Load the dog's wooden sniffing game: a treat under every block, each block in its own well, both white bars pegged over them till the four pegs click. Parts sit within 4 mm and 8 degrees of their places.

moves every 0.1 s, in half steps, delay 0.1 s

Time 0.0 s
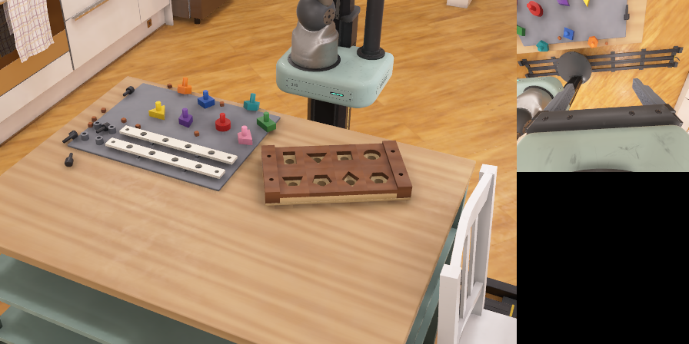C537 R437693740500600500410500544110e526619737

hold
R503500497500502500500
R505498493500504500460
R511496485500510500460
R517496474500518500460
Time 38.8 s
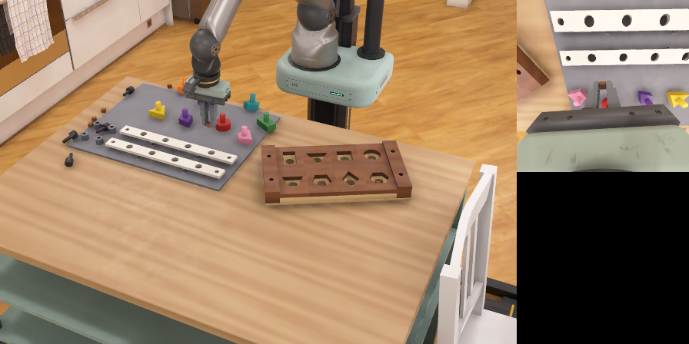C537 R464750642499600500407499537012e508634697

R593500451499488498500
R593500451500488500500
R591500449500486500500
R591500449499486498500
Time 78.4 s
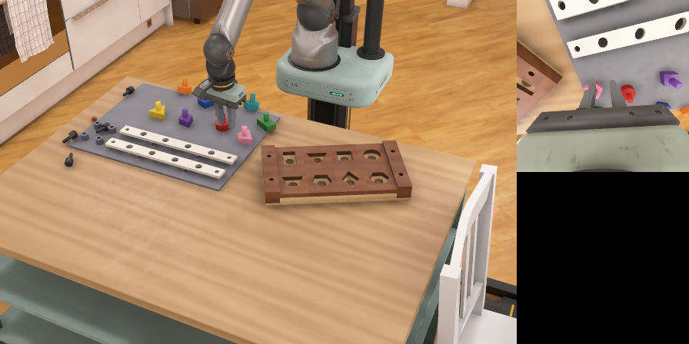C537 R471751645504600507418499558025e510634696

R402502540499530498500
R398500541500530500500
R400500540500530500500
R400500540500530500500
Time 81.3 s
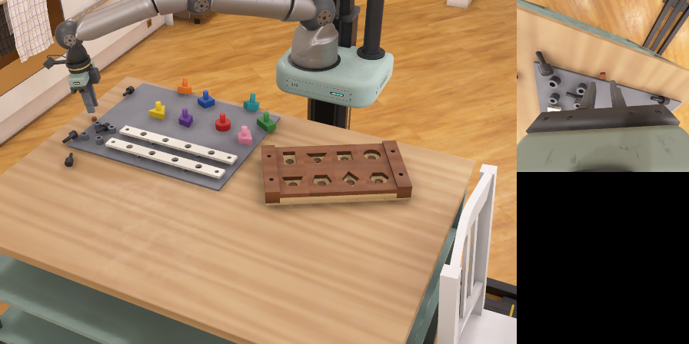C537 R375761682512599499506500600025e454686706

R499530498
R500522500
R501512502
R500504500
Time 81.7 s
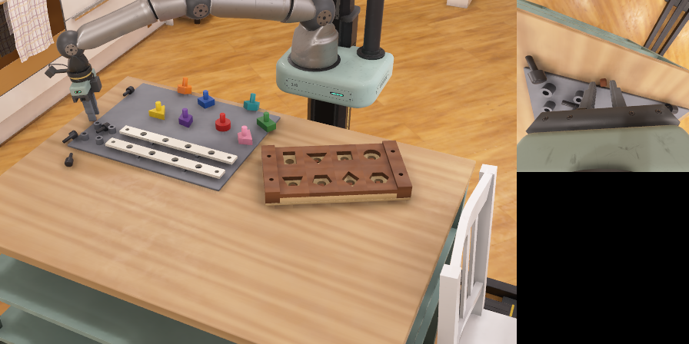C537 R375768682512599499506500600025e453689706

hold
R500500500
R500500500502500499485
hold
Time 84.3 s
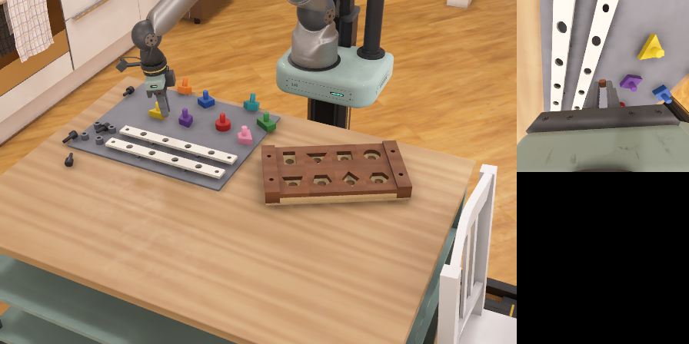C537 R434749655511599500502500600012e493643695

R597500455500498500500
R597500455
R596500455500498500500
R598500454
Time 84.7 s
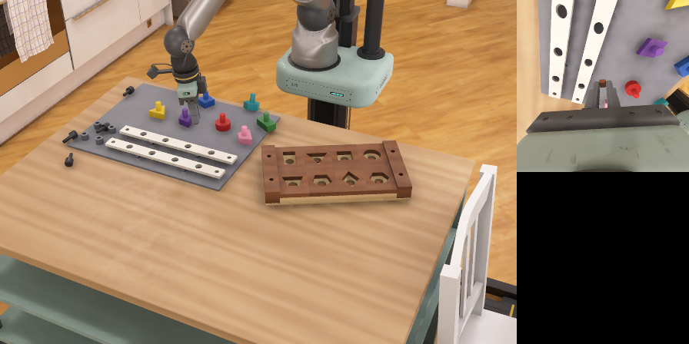C537 R455749646511599500501500600012e504638693

R596498455499498498500
R597498455499498498500
R597500455
R597502453502498499500
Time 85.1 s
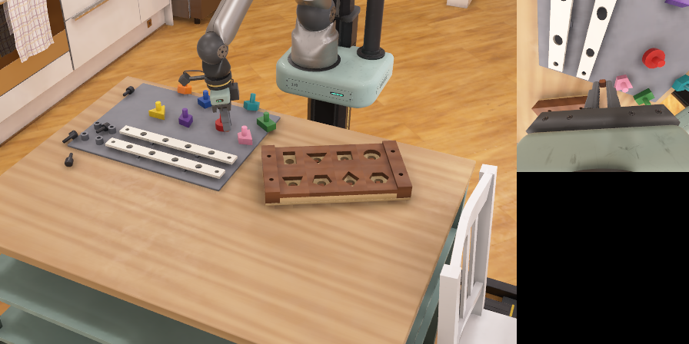C537 R477749636512599500499500600012e514635692

R596504455
R595506457500498500500
R591508458
R581516461499498498500
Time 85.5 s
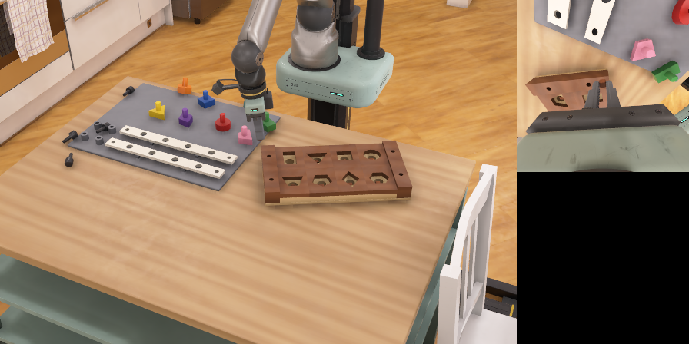C537 R498750626512599501498499600012e523634689

R567522468500498500500
R547522478500498500500
R531520486
R513516494
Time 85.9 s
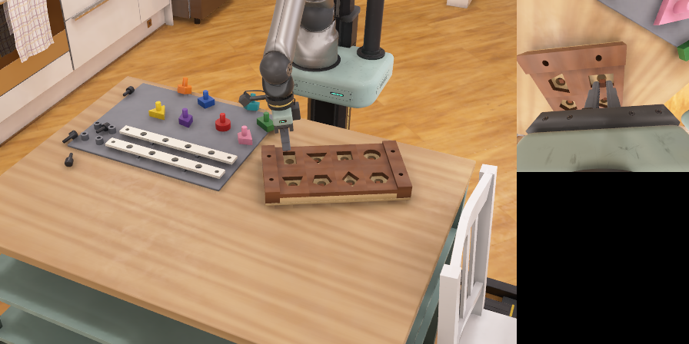C537 R513754619512599501496499600012e528637684

R504512499
R500506500
hold
hold
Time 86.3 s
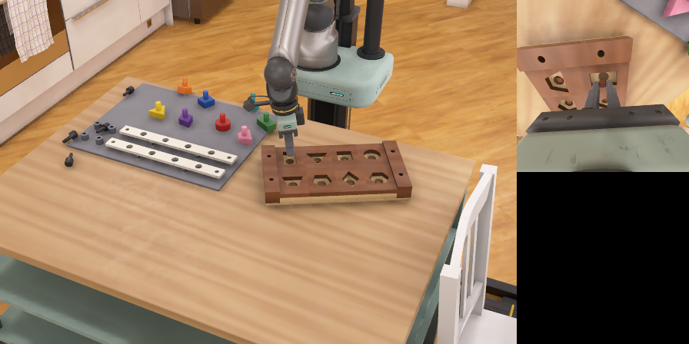C537 R515756619512599501496500600012e529638683

R500502500
R501504502
R500512503
R500518503
R501524502
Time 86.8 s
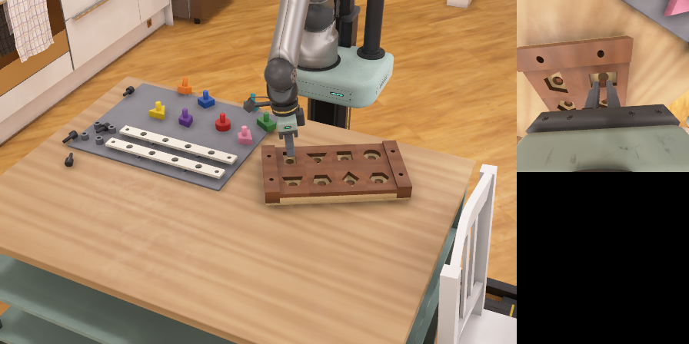C537 R515758619512599501496500600012e528638682

R501524502
R500518500
R500512500
hold
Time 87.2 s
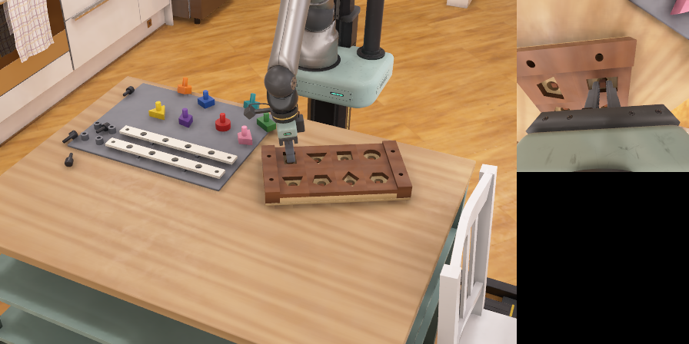C537 R515762619512599501496500600012e528640680

R500502500500500500503
hold
hold
hold
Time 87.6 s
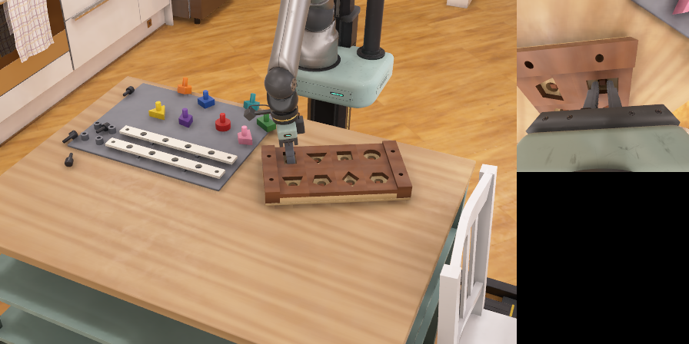C537 R515763619512599501496500600015e528641679

hold
R500496500
R498492501
R497484503
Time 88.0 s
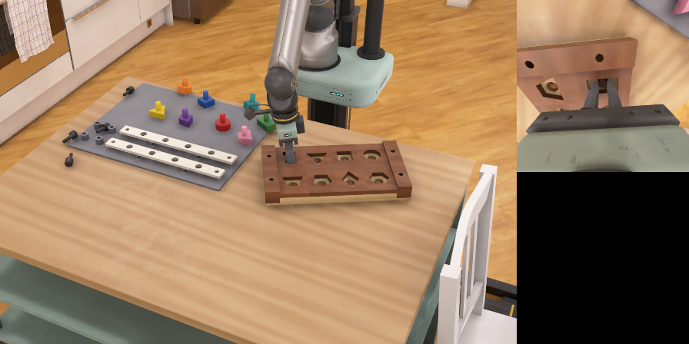C537 R515763619512599501496500600015e528640680

R494476505500502500500
R486466515498506501500
R476462527500510503500
R461462540501516504500
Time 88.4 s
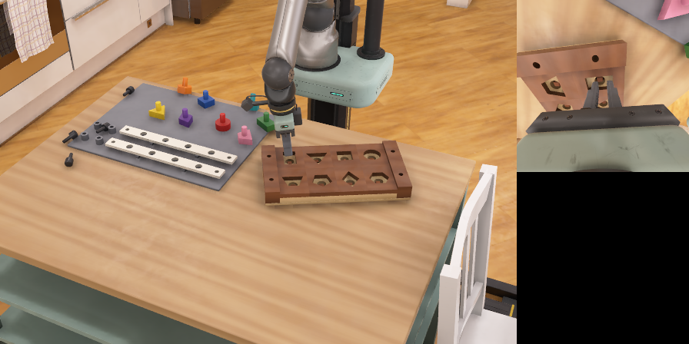C537 R513757622511599500499500600015e528637683

R450466552502520506513
R441474563504522507500
R435484568504524507500
R433496569501526507500
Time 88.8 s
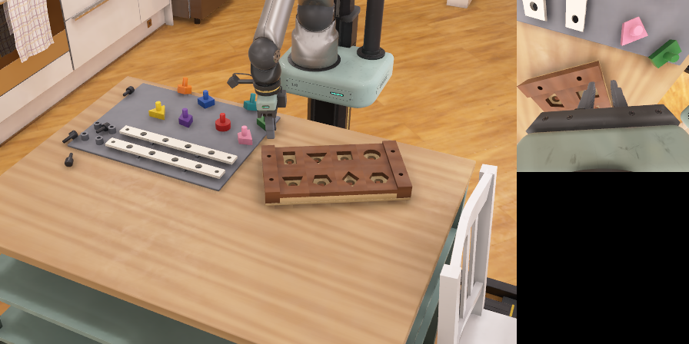C537 R501750634507600500515499599028e528631692

R436504567501526507500
R447508557501522507500
R456508547501518507500
R470506532501512504500
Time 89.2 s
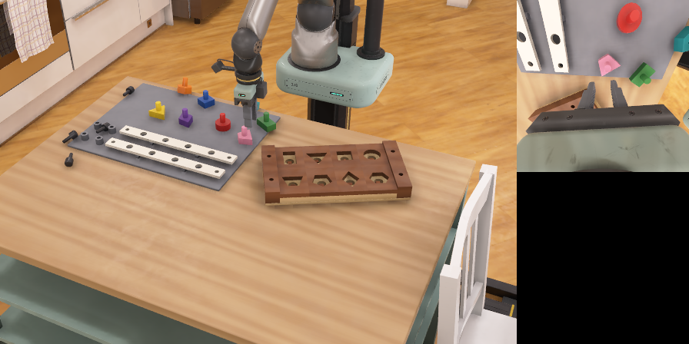C537 R488751647502600500532500595028e526628698

R483504517501506502500
R492502507
hold
R500500500
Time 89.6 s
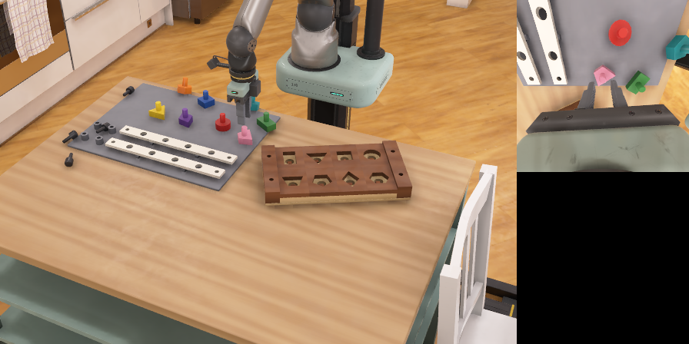C537 R485752651500600500536500593028e525628699

hold
R500500500500502500500
R500506500
R500514500
R500526500
R500536500
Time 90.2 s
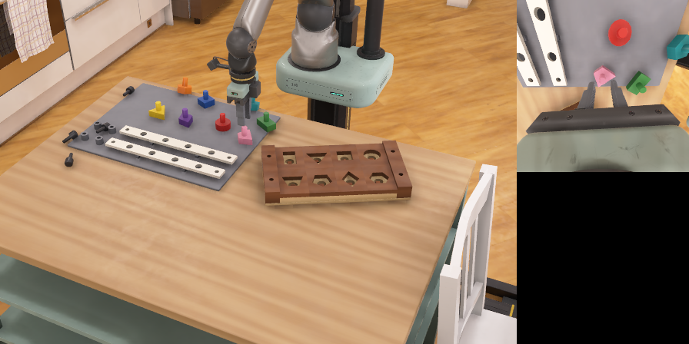C537 R485753651500600500537500593028e524629698

R499538498498500501500
R500534500
R500524500
R500514500
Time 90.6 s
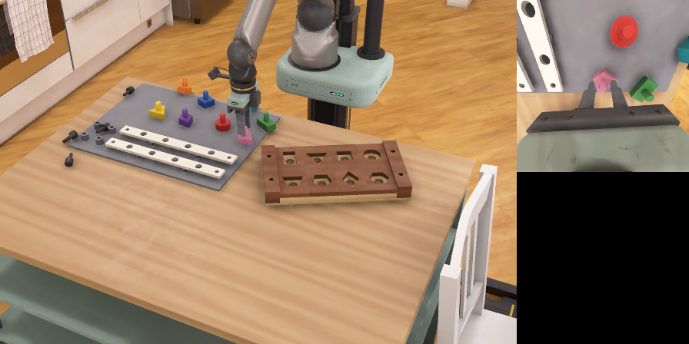C537 R485761651500600499537501593028e522632694

hold
hold
R500500500500500500472
hold
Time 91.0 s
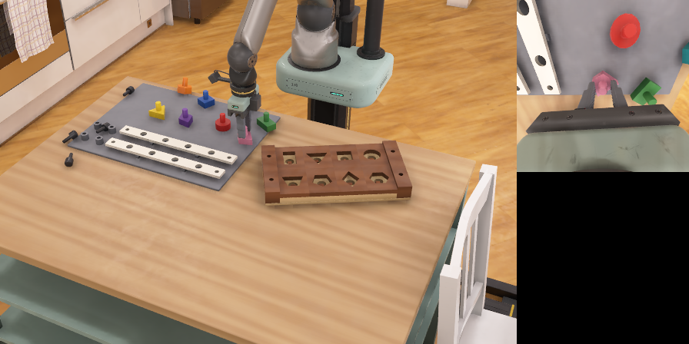C537 R485763651500600499537501593028e522632692

R500500500
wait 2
R500496500
R502492499
R502484499500498500500
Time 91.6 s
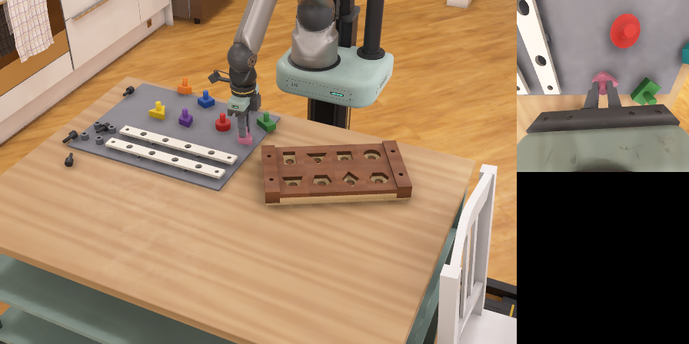C537 R485762651500600499537501593014e522632693

R503476495500496500500
R507468486500490500500
R510462478500484500500
R518462469500476500500
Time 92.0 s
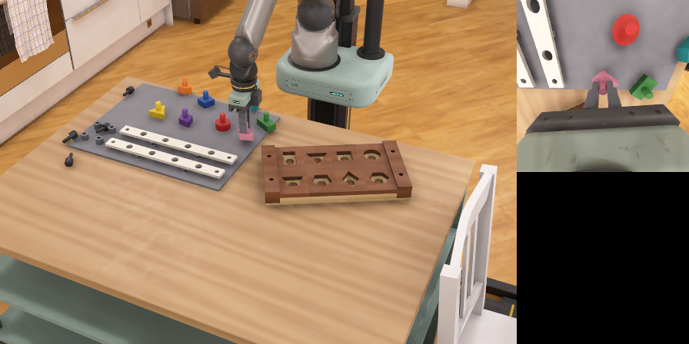C537 R486757649500600499533501594014e524630695

R523462459500470500500
R526462454500466500500
R526464451502464499500
R526470451500464500500
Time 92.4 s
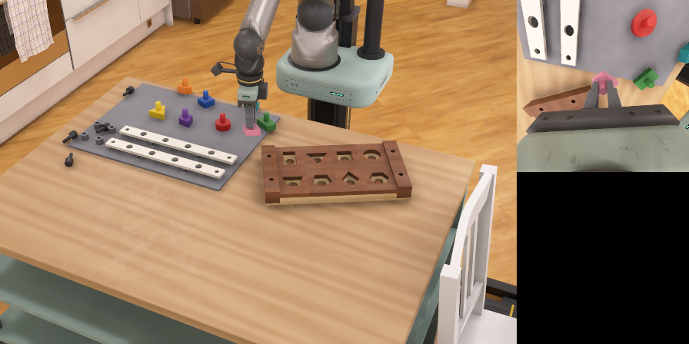C537 R490749641500600499513501599014e526629697

R526476451500462500500
R526480451500462500500
R527488449500464500500
R526494451500464500500
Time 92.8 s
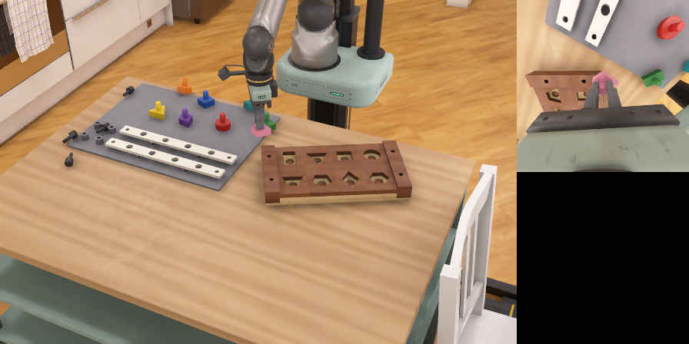C537 R496743630500600500484500599014e527630695

R526498451500464500500
R526502451500464500500
R527502449500464500500
R527504449499464498500
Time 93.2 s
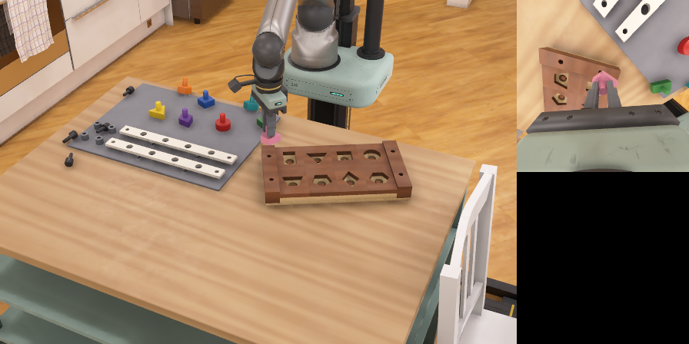C537 R502742619500600500458500591014e527633690

R526508451497462500500
R527512452498462501500
R527514452500464500500
R526516451500464500500
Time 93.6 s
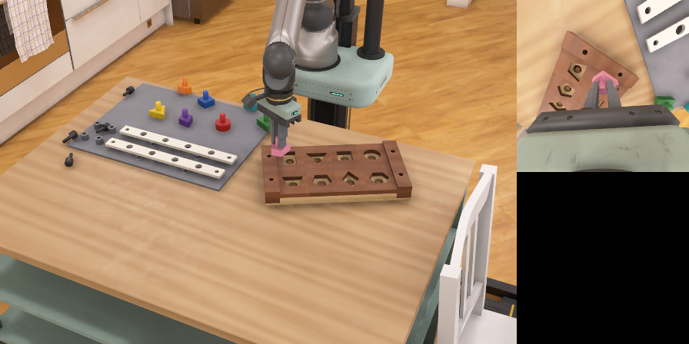C537 R508744608500600499434500575014e527638683

R523518453500466500500
R523522459500470500500
R519524464500474500500
R513524475500482500500
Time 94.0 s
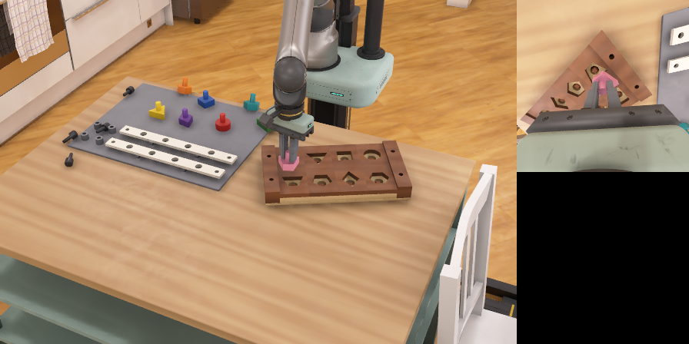C537 R514748598500600500417500556014e527644675

R508524485500490500500
R503516492497494500500
R502510499
R498504501500500500500
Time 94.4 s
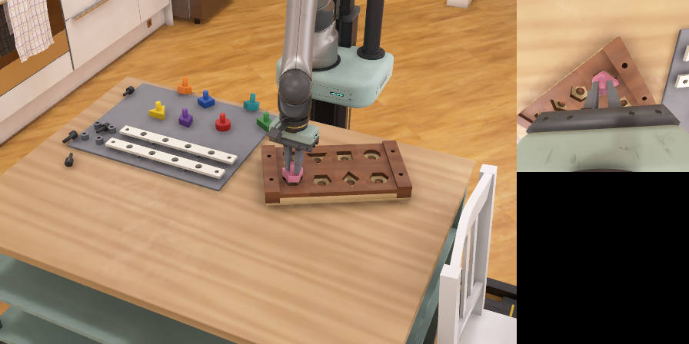C537 R516753594500600500412500547014e526648672

hold
hold
hold
R500502500
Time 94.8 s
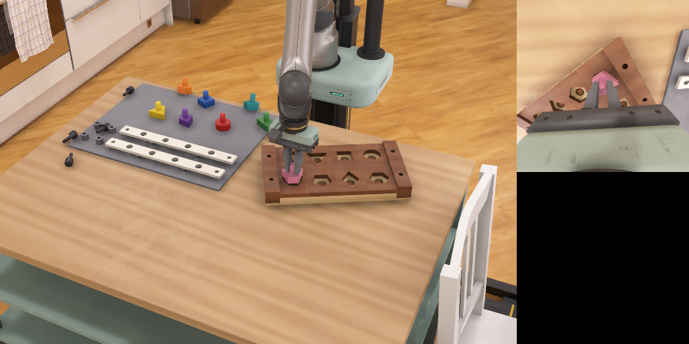C537 R515753594500600500412500547014e526648671

R501504502
R501506502
R500508500
R500512500
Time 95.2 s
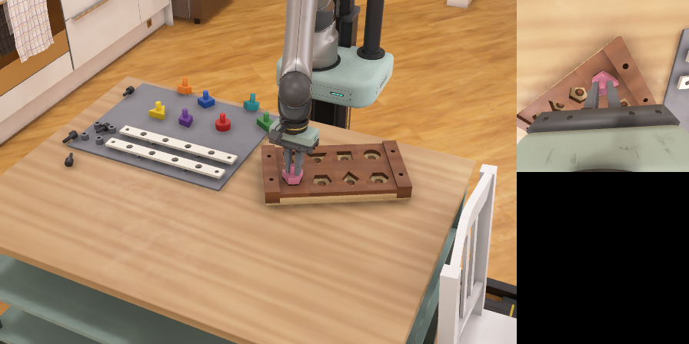C537 R516754594500600500412500547014e526649671

R500512500
R500512500
R500512500
R500510500
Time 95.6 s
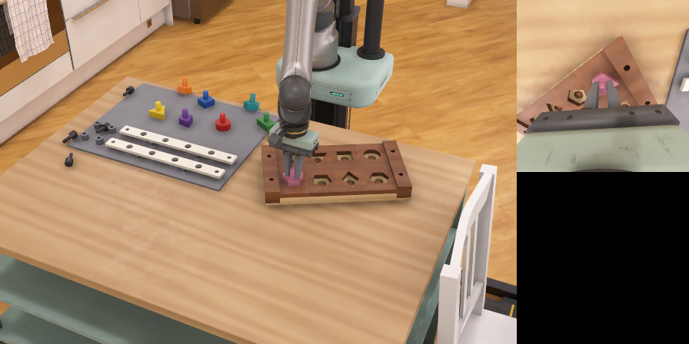C537 R516757594500600500412500547014e526650670

R500506500
hold
hold
R500502500500500500511
hold
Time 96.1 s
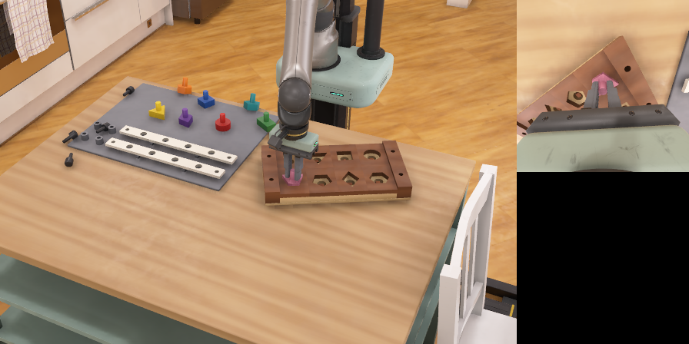C537 R516758594500600500412500547014e526650670

hold
hold
R500498500
R500494500
R500488500
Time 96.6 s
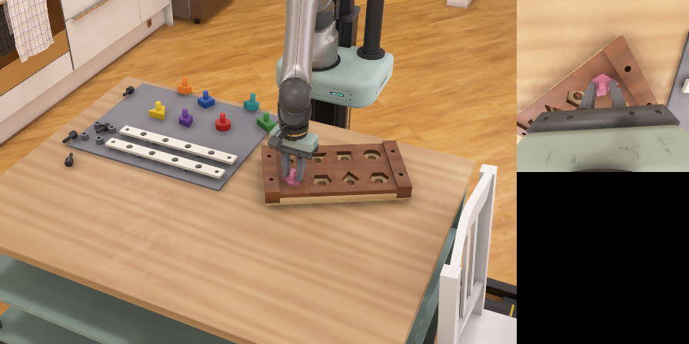C537 R516758594500600500412500547025e526650670

R500482500
R500474500
R498466501
R498462507
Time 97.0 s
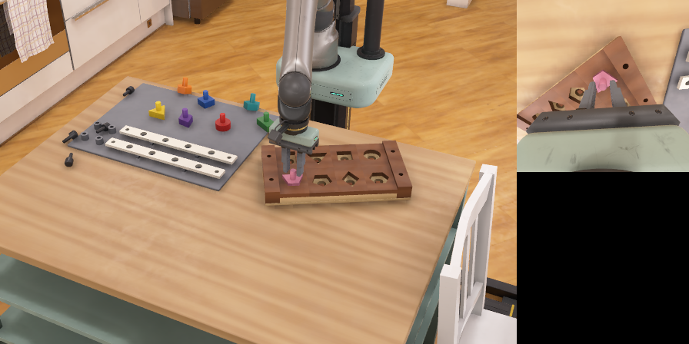C537 R516753594500600500412500547025e526649671

R496464520
R493470538503500500503
R489476557504500499500
R486482576503500497500
